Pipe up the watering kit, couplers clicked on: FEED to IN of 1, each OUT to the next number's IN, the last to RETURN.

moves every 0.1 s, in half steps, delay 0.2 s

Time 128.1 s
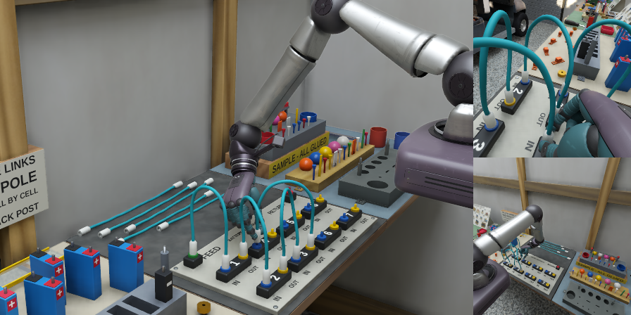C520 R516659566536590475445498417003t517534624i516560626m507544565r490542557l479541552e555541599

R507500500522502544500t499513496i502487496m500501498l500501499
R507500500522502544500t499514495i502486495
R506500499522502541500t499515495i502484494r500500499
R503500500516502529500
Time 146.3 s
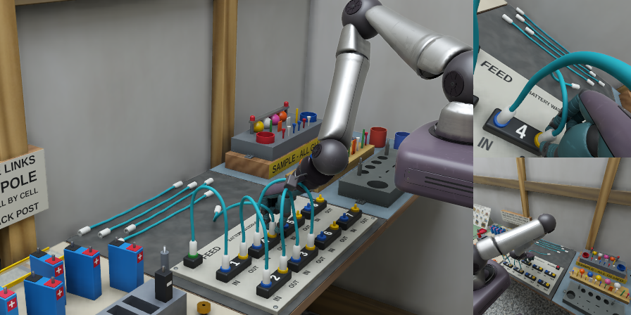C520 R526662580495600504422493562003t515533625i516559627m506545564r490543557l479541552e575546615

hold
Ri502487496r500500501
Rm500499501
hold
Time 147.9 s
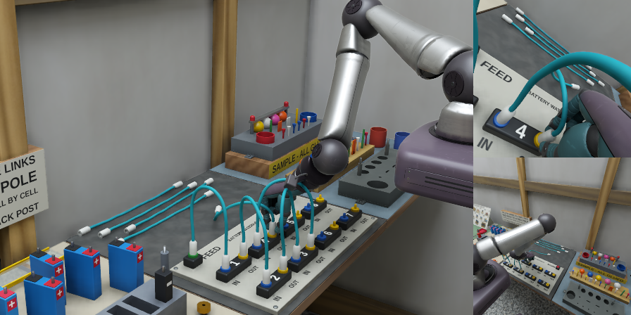C520 R526662580495600504422493562003t515533625i516559627m507544566r490542559l478541553e575546615

R510434533513472500500t500495499i500507498m499500506r500499503l500499502
R494420548520470497500t500494500i499510498m500500505r500500502l500500502
R472422561524472495500t500496500i499507500m500500502r500500502l500500502e524394461
R445436574526474492500m500500501r500500502e505412454
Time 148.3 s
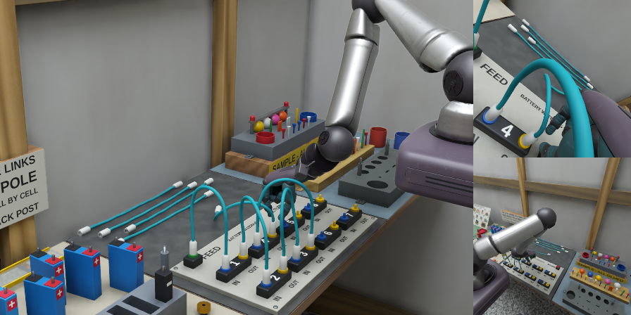C520 R527654584494599509414490550007t515530624i516561625m506544572r490541562l478539556e579537615

R427454580529478492500r500500502l500500502e484438455
R418474583530480490500r500500502e461464458
R414490585531482488500e449488464
R414508585531482488500l501500501
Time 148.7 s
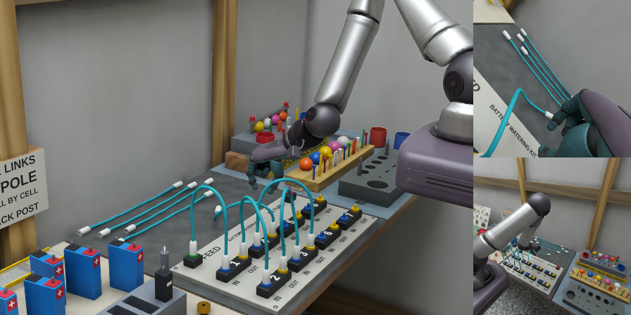C520 R518644597496597524407488534012t515528624i515566626m506544574r490541565l478539558e581521608

R416524582532484487500
R422546577532484487500
R430564567532484487500
R445582554532486487500e424590488
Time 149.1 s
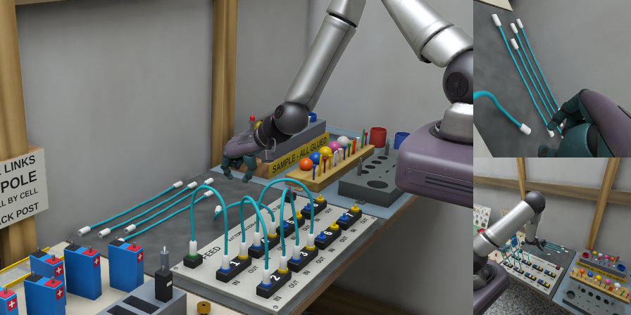C520 R503645613500591541403490522012t515528624i515566626m506544574r490541566l479539559e571521602

R460590537534486485500e428596486
R477586520532488484500
R488570509529488484500
R497544500520492490500
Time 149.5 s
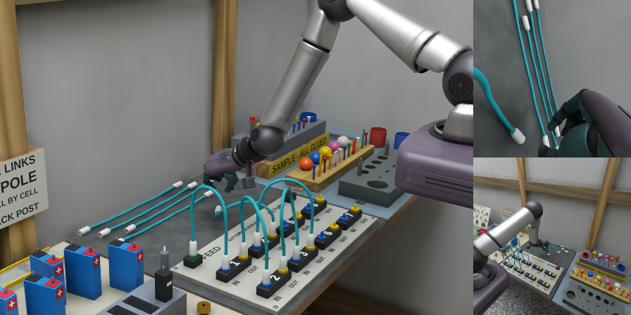C520 R493659622504582558401496512012t515528624i515566626m506544574r490541566l479539559e558534599

hold
hold
hold
hold
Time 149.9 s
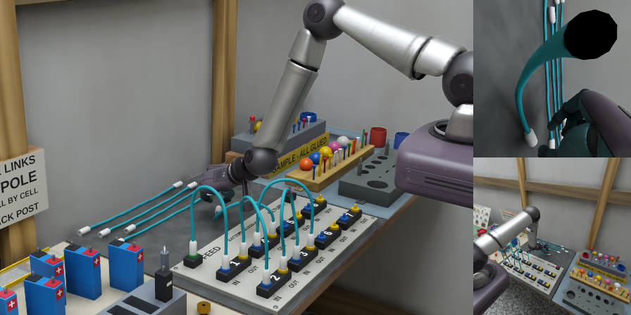C520 R492666623505574567400500508012t515528624i515566626m506544574r490541566l479539559e550543595

hold
hold
R504498501
hold
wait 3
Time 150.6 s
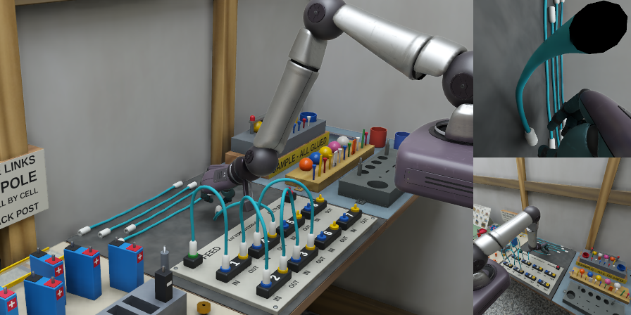C520 R492666623505574567400500508012t515528624i515566626m506544574r490541566l479539559e551543596

R500512500513504500500
R499526502526508499500
R498538499524508498500
R500536500
R503530500
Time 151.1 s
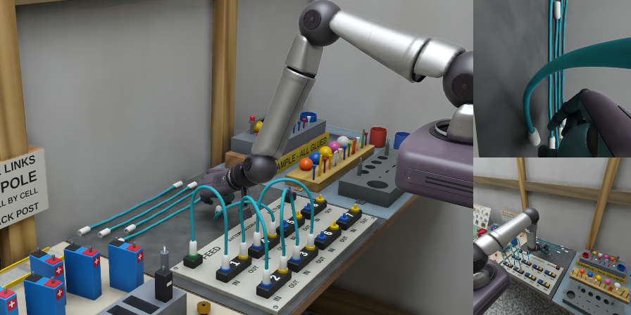C520 R492669624508567573401500511012t515528624i515566626m506544574r490541566l479539559e546549592

R504522501502500501500
R504514501
hold
hold
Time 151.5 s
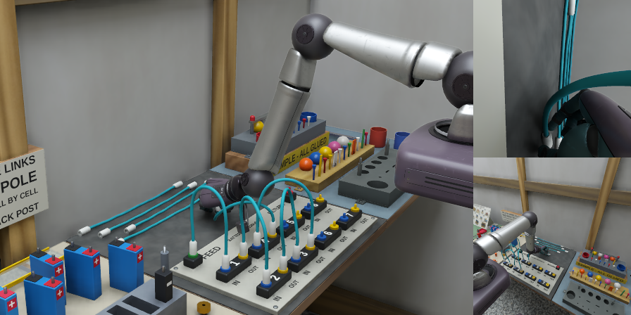C520 R492674624509566575401500512012t515528624i515566626m506544574r490541566l479539559e544554591

Rt501505500i501494500
hold
Ri501493500
Rt500505500i501492499
Ri501492499
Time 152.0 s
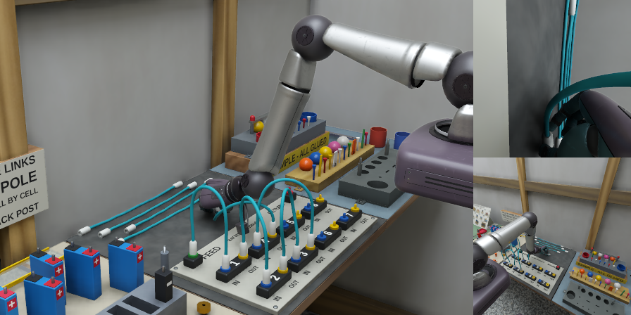C520 R492674624508566575401499512008t515531624i515564626m506544574r490541566l479539559e544554591

Rt500501500i500495499
Rt501506498i502491497m500500499r500500499l500500499
Rt502512496i503486495m500500497r500500497l500500497
R504500501t502515495i503484494l501500497
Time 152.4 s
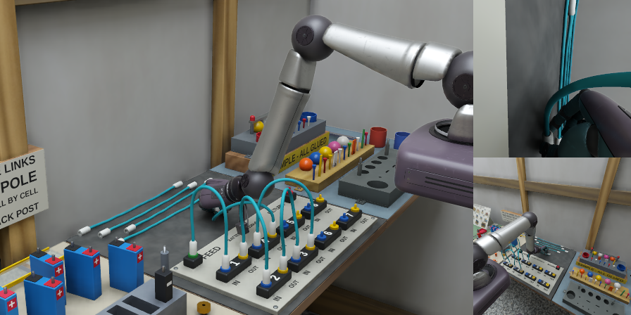C520 R492674624508565575401499511005t515533625i515560627m506544574r490541566l479539559e544554591

R506490499495502506500m500500497r500500497
R507474498492502514500i502483494m500500497r500500497l501501498
R510444497485502526500t501512496i502486495m500500497l500500498e538458539
R515416496481502536500t501508498i502490497m500500497r500500497l500500498e556436549
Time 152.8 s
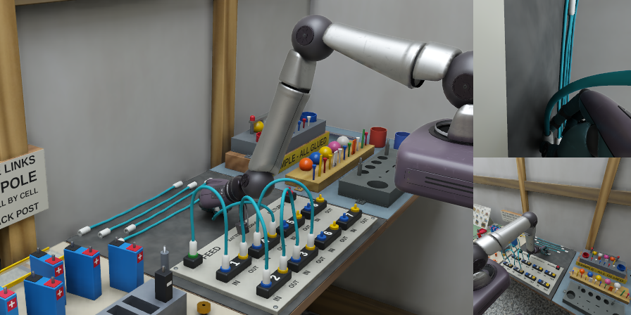C520 R492674624508566575401499512003t515534624i516559626m506544571r490541563l479539557e545554591

R523394492476502539500t501507498i501492498m500500497l500500498e574418555
R528384489471500538500t501509497i501491497m500500497r500501497l500501498e586408552
R533378482468498536500t501511497i501489497m500500497l500501498e598400546
R540378480466496532500t501512496i502488496m500500497r500501498e608398539
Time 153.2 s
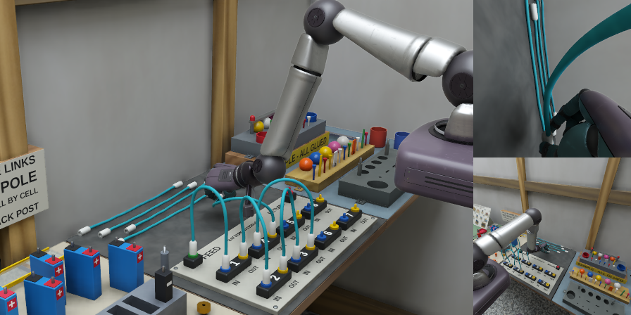C520 R494662623496574568403482514004t515533624i516559626m506544567r490540560l479540554e553544598

R546382475461494528500t501514496i502486495m500501498r500501498l500501499e617400530
R549386472459494524500t501515496i502485495l500501499e626402522
R556392465456492519500t502516495m500500499r499501499e633408512
R564402458455492514500i503485495m500500499e638416503
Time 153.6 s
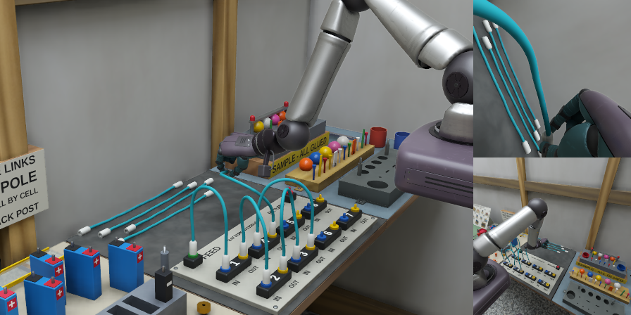C520 R499642619480583552408466518004t515533624i516558626m506545564r490542557l478541552e571527605

R576420449453492510500i503484494e640432500
R583446442452492507500t502515495e639458504
R586486439452494504500e629498522
R584526441452494501500e619540542
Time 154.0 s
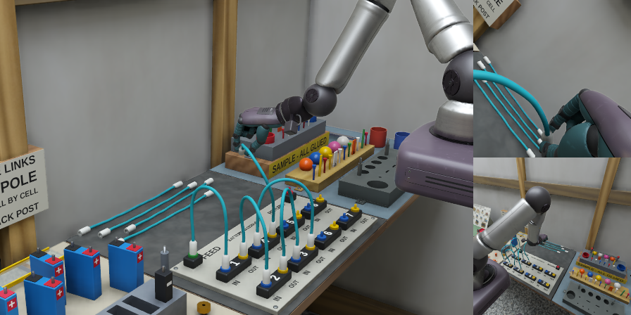C520 R509625611469591527410463523003t515533624i516559626m506545563r490542556l478542551e594512607

R573566450450496497500e602584561
R560590460451496496500e591614568
R547606470450498493500t501510497i501489497e582636567
R540612477452498491500t500507498i500493498
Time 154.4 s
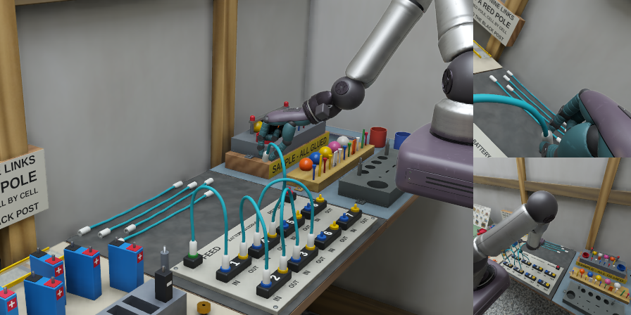C520 R523627600468595499410469530004t515533624i516558626m506545563r489542556l478542551e614515612

R533606482453500490500t501508498m500500501r500500501
R528594486454502488500t501510497i502490496
R520574490460502487500t501511497i502488496r500501500
R515554494465502486500t501513496i502487496
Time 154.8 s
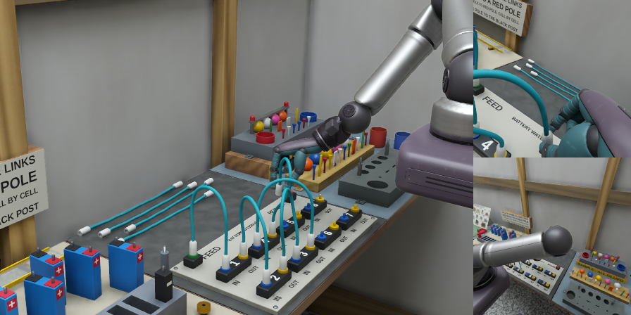C520 R531645595472592471408484536004t515533624i516559626m506545563r490542556l478542551e628539622

R508530496479502492500t501514495i502486495m500500499
Rt501510497i502490497r500500499
Rt500507498i501492498m500499500
R502498497500500500500m500499501r500499501l501500501
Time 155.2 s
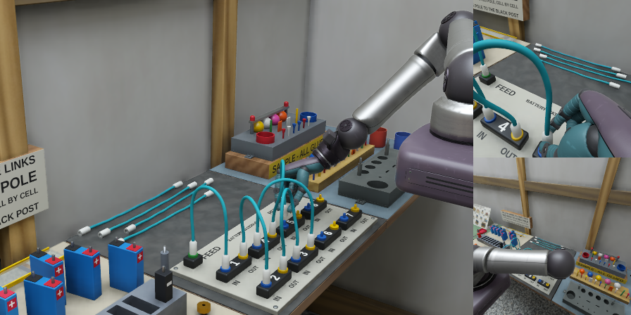C520 R534656593478585452408499539004t515533624i516559626m506545563r490543556l478542551e634554624

Rm500500502
hold
R500500497
R499504494
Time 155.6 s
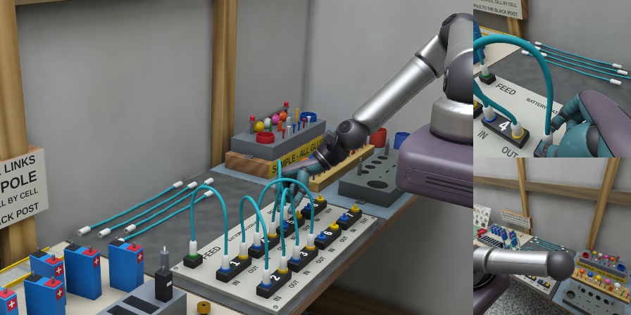C520 R534656593478585452408499540004t515533624i515559626m507545564r490542557l479542552e635555624

R499510492
R500514493
R501516496503500500500
R501512496514500495500
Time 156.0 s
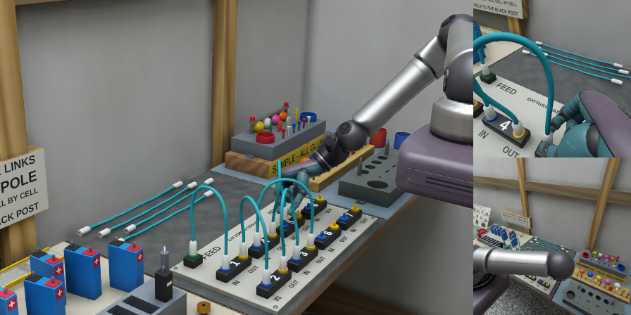C520 R534657592478585451408499540004t515533624i515559626m507545565r490542557l479542552e634556624

R502506494529500492500
R500500493540500487500
R500500493545502486500t501509498i502490497
R501500496546502485500t501510497i502489496m500500499
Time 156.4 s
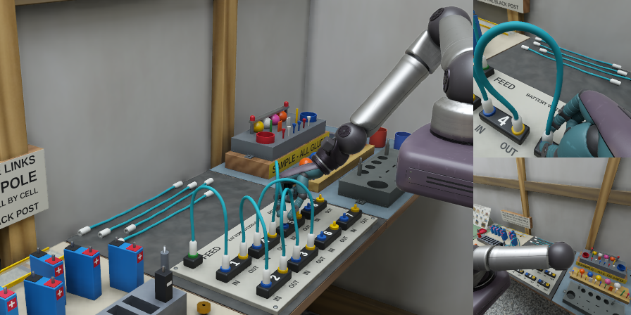C520 R534659592481589460408498540004t516533624i515559626m507545565r490542557l479542552e627552625

R501500496546502485500t500512497i502487496r500501499l500500499
R502502497546502485500t500513496i502486495e350446447
R502502497545502486500t499515495i502485494m500500499
R504502498533502490500i502484494r500500499
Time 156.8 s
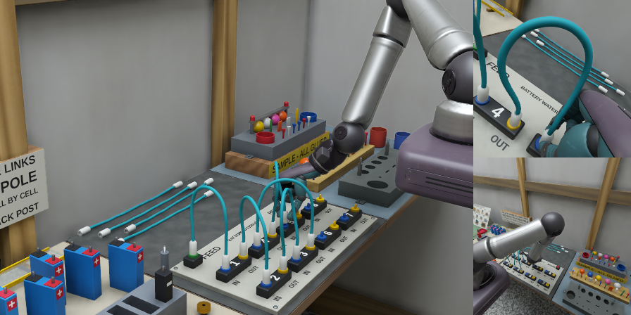C520 R534659592488598484408495540004t517533624i516559626m507545564r490543557l478542551e600534620

R504502501
hold
hold
hold
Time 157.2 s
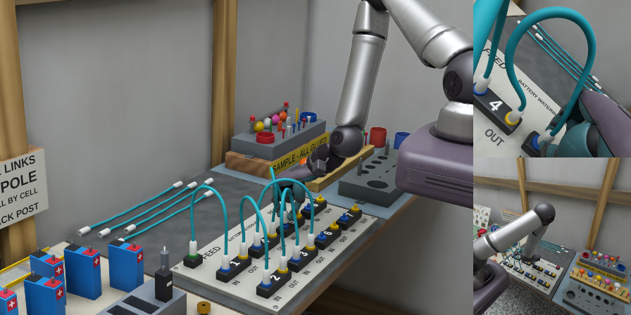C520 R534659592493600501408493540003t517533624i516559626m507545563r490543556l478542551e583529613

R503502502t499518494i503481493
R503506500t501529487i506470485m500500501r500500501l500500501
R503512500t502536482i507464480
R503520500i508464479m500500499r500501500
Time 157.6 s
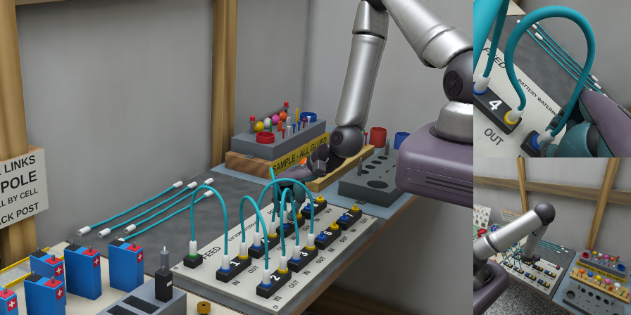C520 R534659592493600502408493540003t517534624i516558626m507545563r490543556l478542551e582529613

R503528502501500498500i508463479m500500499r500500499l500500499
R503530502
R503528502
hold
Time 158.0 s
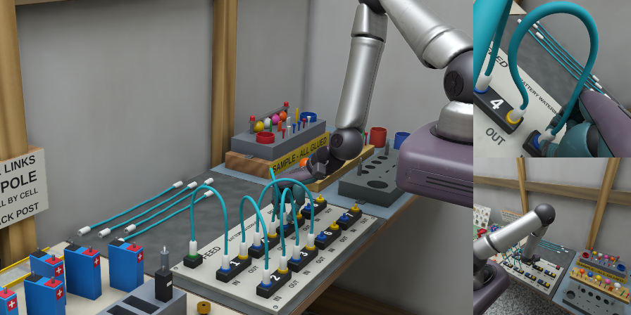C520 R534662592494600502408493539002t516535624i516559626m507545563r490543556l478542551e581532614

hold
R503510502t503532485i507466481
R503502502t502524490i506473487m500500499r500501499
R503494500t501519493i504478491
